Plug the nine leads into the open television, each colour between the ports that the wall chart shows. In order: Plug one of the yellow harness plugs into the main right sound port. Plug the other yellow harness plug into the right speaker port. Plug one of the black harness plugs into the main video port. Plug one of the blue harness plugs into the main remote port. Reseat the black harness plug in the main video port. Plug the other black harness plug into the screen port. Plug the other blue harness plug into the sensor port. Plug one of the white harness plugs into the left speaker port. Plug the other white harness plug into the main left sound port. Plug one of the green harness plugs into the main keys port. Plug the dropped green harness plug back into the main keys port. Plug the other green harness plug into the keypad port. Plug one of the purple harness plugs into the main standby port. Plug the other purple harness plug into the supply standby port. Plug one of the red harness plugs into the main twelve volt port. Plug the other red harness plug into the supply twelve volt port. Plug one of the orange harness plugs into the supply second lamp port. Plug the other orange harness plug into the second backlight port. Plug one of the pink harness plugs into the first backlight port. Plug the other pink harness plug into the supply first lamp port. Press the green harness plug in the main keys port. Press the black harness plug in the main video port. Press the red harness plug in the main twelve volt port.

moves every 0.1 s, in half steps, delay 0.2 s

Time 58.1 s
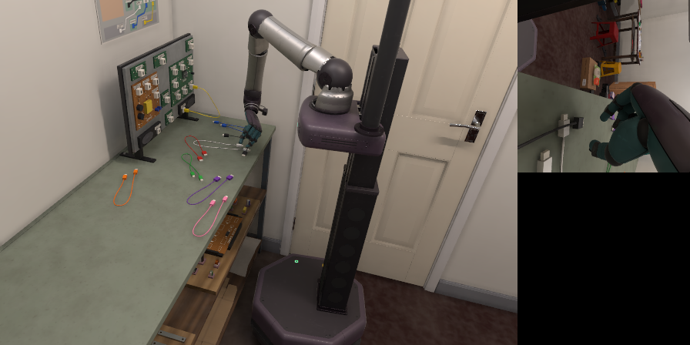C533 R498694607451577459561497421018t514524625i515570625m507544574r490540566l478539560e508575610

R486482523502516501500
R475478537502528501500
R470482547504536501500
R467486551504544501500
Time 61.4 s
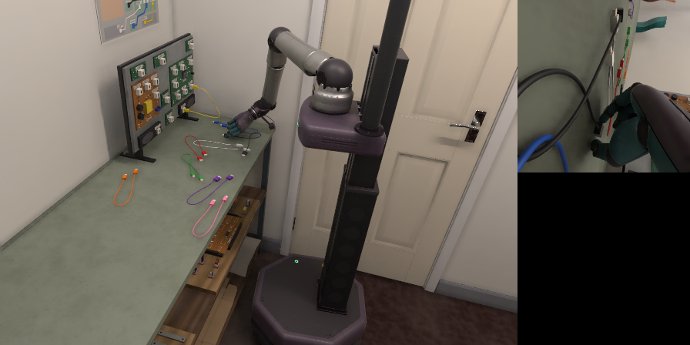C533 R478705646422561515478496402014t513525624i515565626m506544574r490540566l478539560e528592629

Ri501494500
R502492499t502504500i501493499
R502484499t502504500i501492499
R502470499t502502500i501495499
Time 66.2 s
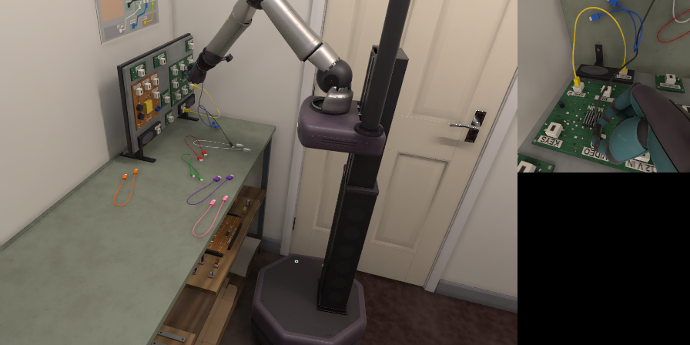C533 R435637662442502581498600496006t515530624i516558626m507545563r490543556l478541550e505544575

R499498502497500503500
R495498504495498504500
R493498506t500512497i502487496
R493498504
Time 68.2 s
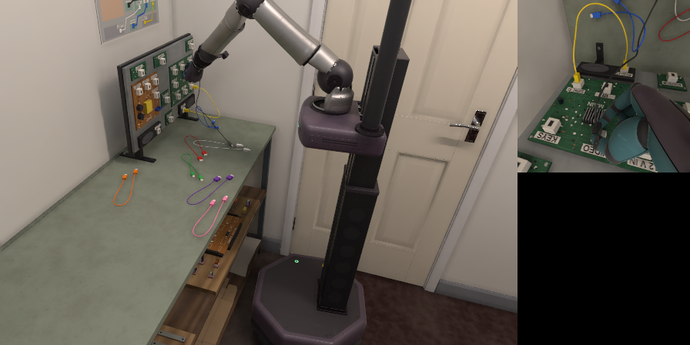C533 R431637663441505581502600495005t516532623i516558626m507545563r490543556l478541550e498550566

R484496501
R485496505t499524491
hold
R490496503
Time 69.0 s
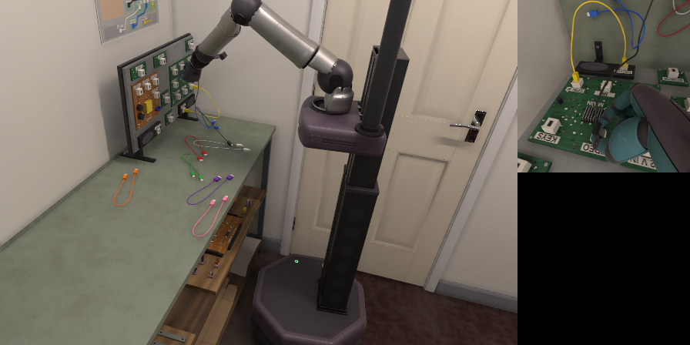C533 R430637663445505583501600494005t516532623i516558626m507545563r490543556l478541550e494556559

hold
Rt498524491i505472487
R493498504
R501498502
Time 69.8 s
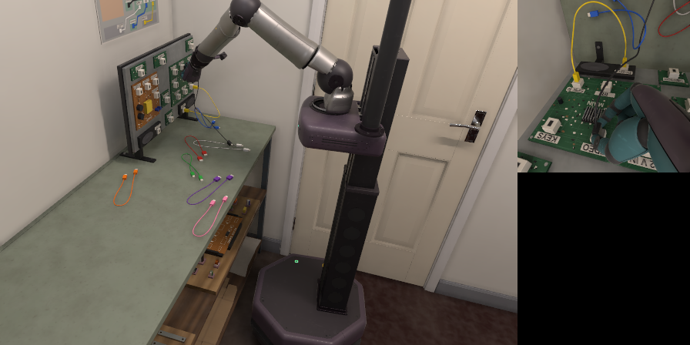C533 R430637663445505583501600495005t515531624i517558626m507545563r490543556l478541550e495554560

R498498501t501498500i500502500
Rt501496500i500504500
Rt500492500i500510499m500500502r500499502l500499501
Rt500492500i499510499m500498504r500499504l501498505
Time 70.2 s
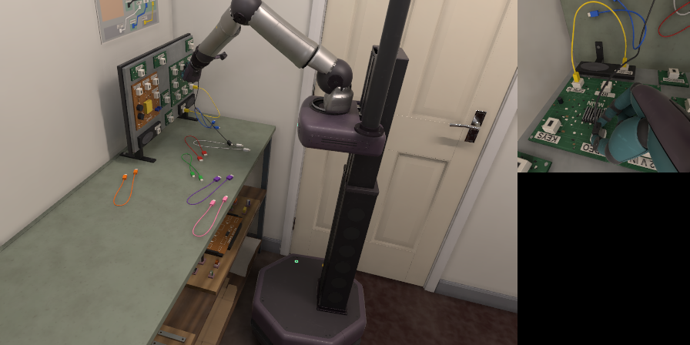C533 R430637663444505583501600495008t516530624i517560626m507545563r490543556l478541550e495554560

R507498496t499498500i498507499m500498508l500499504
R510498493i499501500m500498508r500499506l501498504
R520498482m499500506l500499504
R532498467r500499505
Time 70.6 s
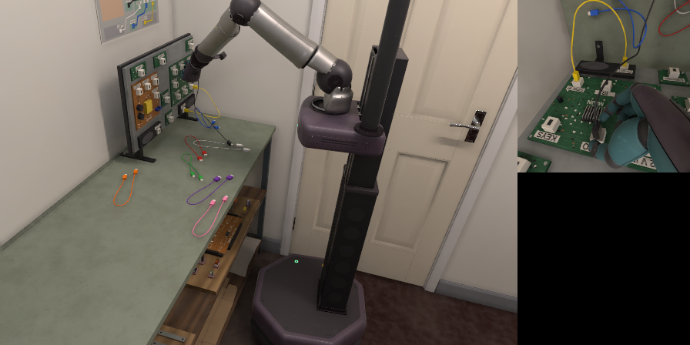C533 R430637663444504583501600495018t515523624i515570625m507543569r490542560l478540554e495554560

R542496452m500500502r500499503l500501503
R550496443t500500501m500500502r500500502l501500502
R545496447r500500501
hold
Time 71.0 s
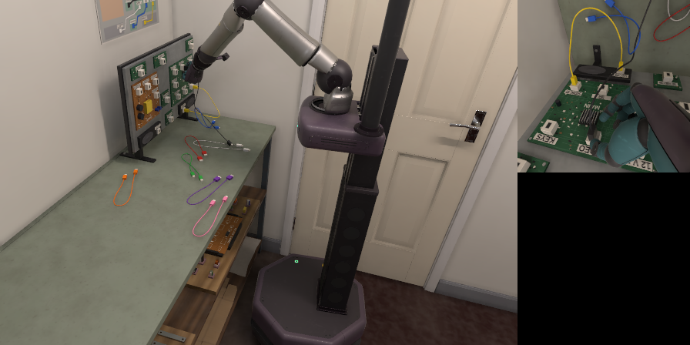C533 R435636658444504583501600495016t515525624i516569626m506543573r490540565l478539558e500546561

R516498483
hold
hold
hold
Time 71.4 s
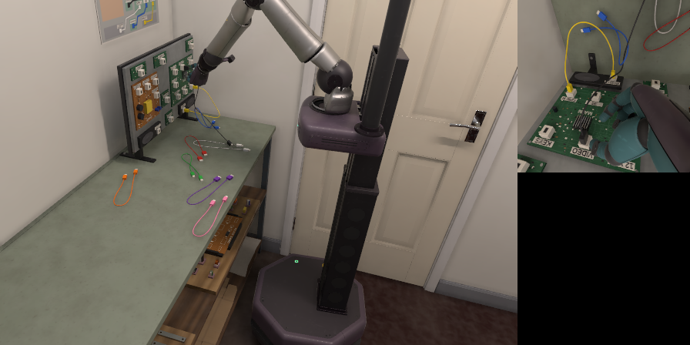C533 R439636652444504583501600495016t515525625i516569626m506543574r490540566l479539559e504542561

hold
hold
R502500501
R503500503
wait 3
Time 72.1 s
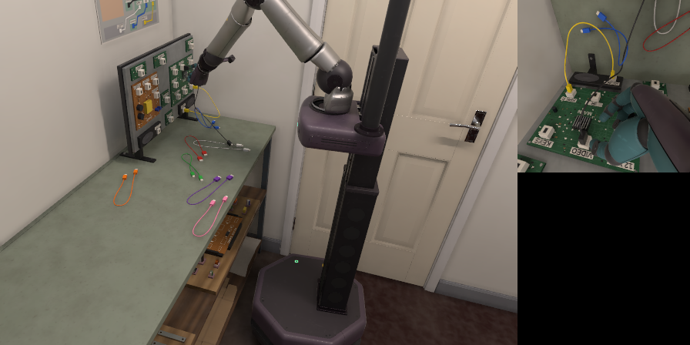C533 R439636652444505583501600495016t515525625i516569626m506543574r490540566l479539559e504542562

R524506489499502504500t500502500
R543514475498508507500i499498500
R558520462494516516500
R560524455493524525500
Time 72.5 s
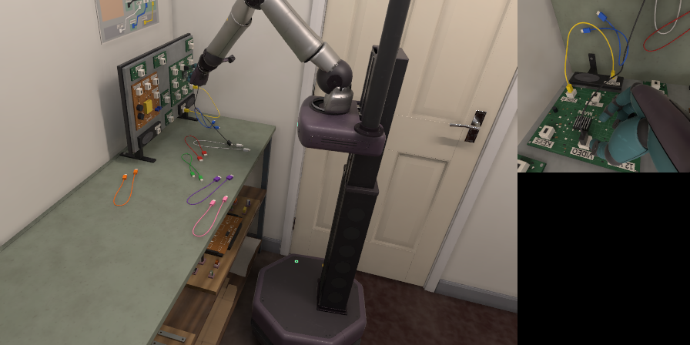C533 R440637651445504583500600495015t515526625i516569626m506543574r490540566l479539559e506540565

R559526453491530532500i500499500
R557526454489532534500
R554524457489534534500
R553526459489534534500
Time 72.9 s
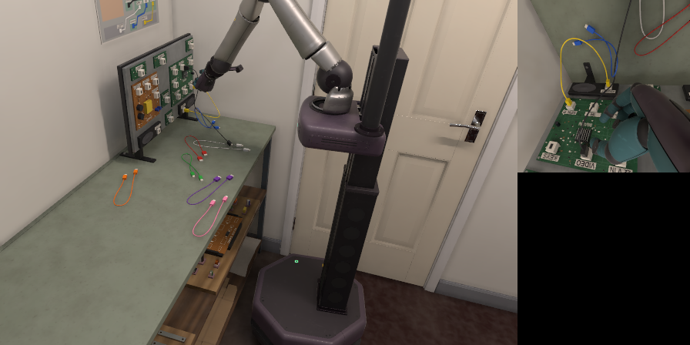C533 R450640645456501590486599492013t515527625i515567626m506543574r490540566l479539559e510537569

R549526462492534536500
R550526464492534536500
R546526465491534534500
R544526466489534534500
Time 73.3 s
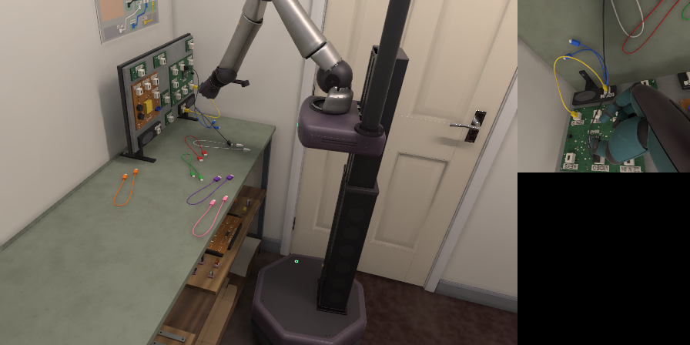C533 R459645638473499596465593491013t515527625i515567626m506543574r490540566l479539559e510538571

R543524468489534534500
R543526470489534534500
R540526472489534534500
R538526474491534534500
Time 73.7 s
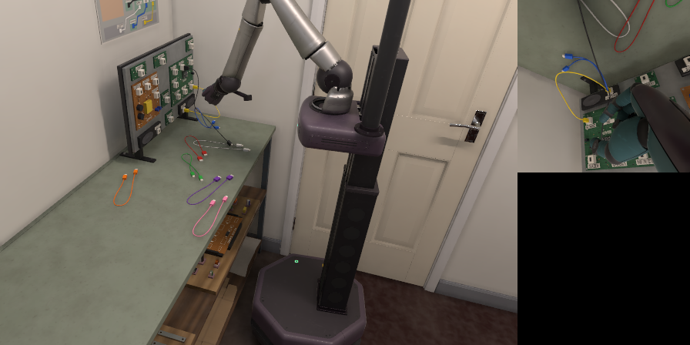C533 R466649633492501600446584495013t515527625i515567626m506543574r490540566l479539559e508539571

R536524475492534536500
R535524477492534536500
R535526479489534534500
R534526481489534534500
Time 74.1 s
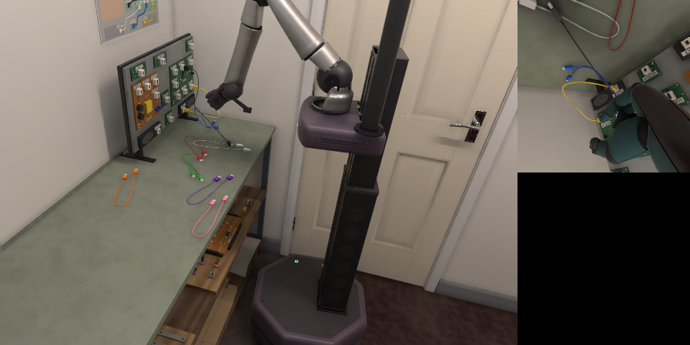C533 R473653629511507599431572502013t515527625i515567626m506543574r490540566l479539559e506542572

R533526484489534534500
R529526485489534534500
R526526488489534534500
R526528490489534534500
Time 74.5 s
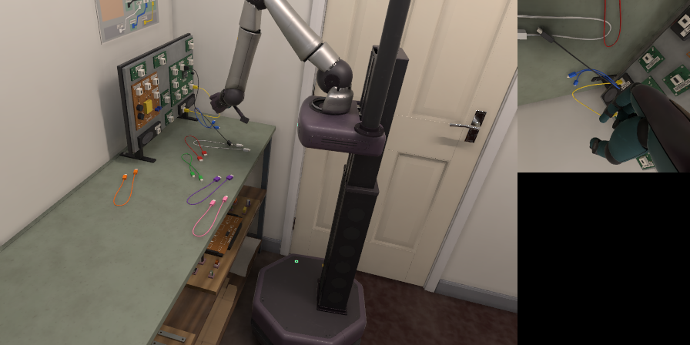C533 R479658625527516595419558513013t515527625i515567626m506543574r490540566l479539559e504545573

R525528493489534534500
R524528495489534534500
R520528498491534534500
R517528501491534534500
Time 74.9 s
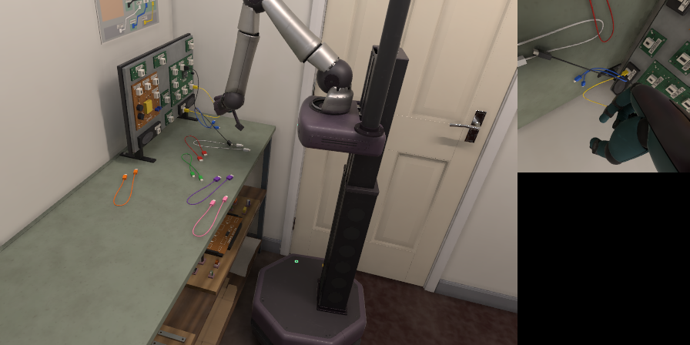C533 R483663623540528587413543526013t515527625i515567626m506543574r490540566l479539559e503547576

R514530506489534534500
R511530509490534536500
R508532514490534536500
R506534519489534534500
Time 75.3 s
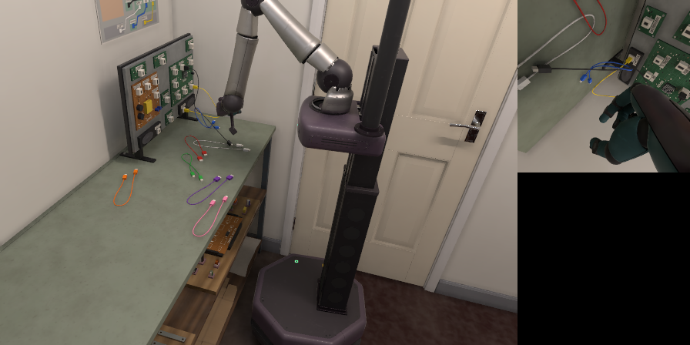C533 R486668623549541577413528541013t515527625i515567626m506543574r490540566l479539559e502550579

R499534525489534534500
R493536533489534534500
R485538542490534536500
R478540552489534534500
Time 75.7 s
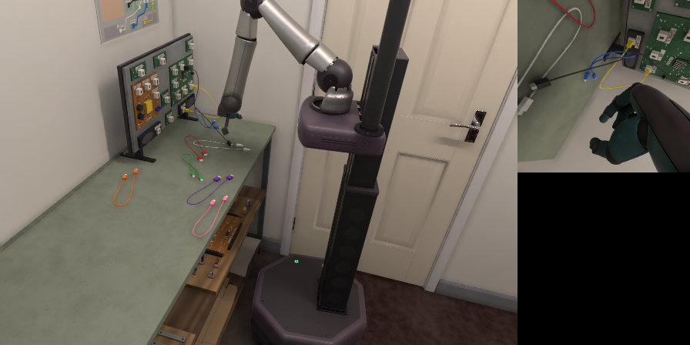C533 R486675626553555564418514556013t515527625i515567626m506543574r490540566l479539559e501554584

R466544567489534534500
R453546581491532534500e503552558
R441548595492528529500
R433548604495522525500
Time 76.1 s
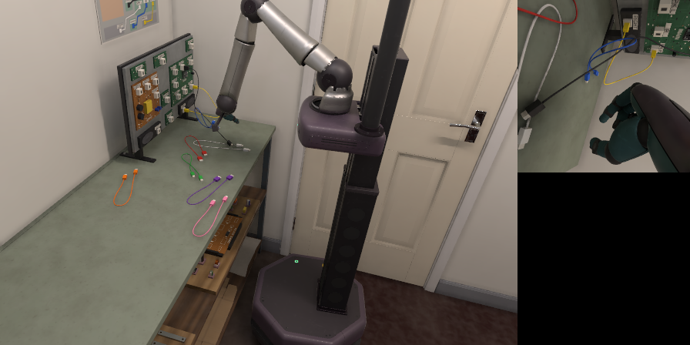C533 R482682634552569550429502570013t515527625i515567626m506543574r490540566l479539559e502560592

R425544606496514516500
R423540604
R428532595
R440524578
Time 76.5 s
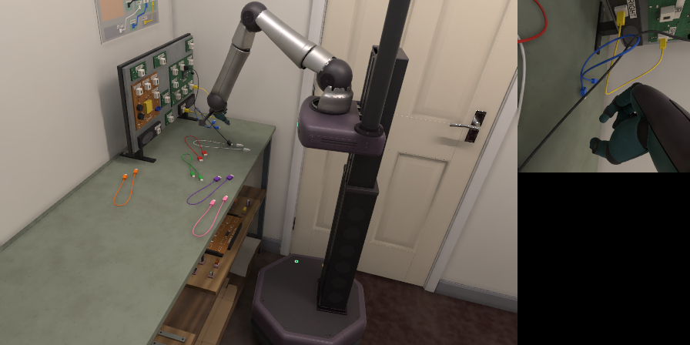C533 R471690650549577542439497579013t515527625i515567626m506543574r490540566l479539559e501571600

R460514549e499544519
R480506525
hold
hold
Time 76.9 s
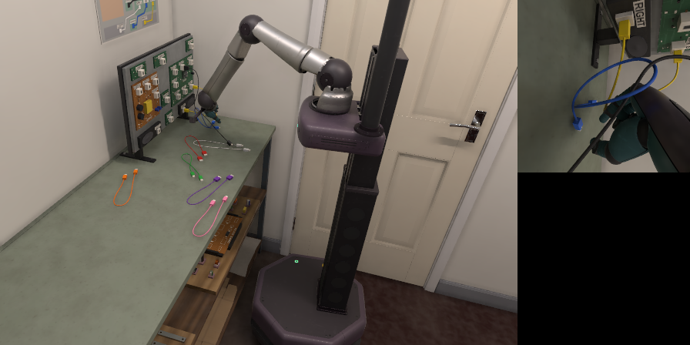C533 R461694662549577541439496579013t515527625i515567626m506543574r490540566l479539559e501580603

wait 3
R501498498
hold
hold
R503508497490498507500
R506520498481496514500
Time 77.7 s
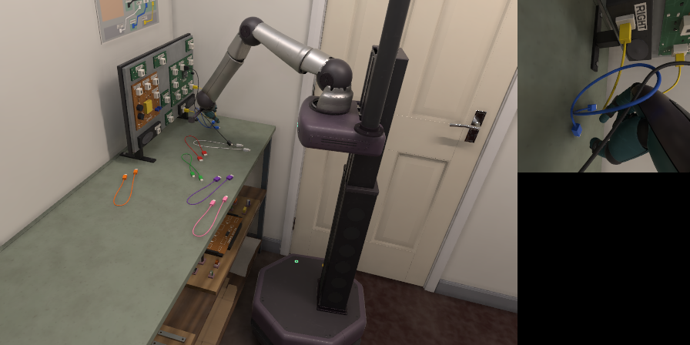C533 R461694663548577542439496579013t515527625i515567626m506543574r490540566l479539559e501580603

R508528500472496519500
R508534500470496519500
R506534498
R503534495488498508500t500506500i500494500
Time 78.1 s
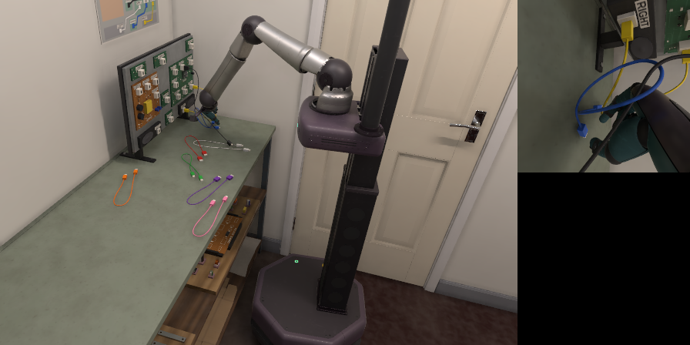C533 R461698662542584534437500578013t515527625i515567626m506543574r490540566l479539559e504579608

R500524494
R499514496t500506500i500493500
Rt500506500i501493500
Rt500506500i501493500
